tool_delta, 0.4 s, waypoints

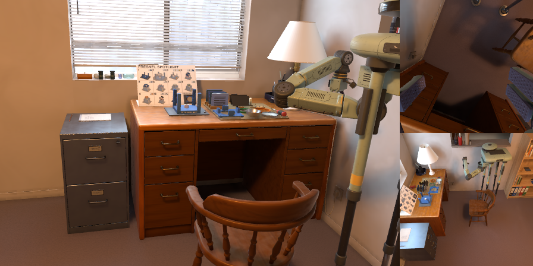R 692 384 1707, 0 100 0, -73 0 -68, 120. Base. Camera 576, 1 31 95, 100 -5 0

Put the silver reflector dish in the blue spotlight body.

R500500500500500500500 B529497541
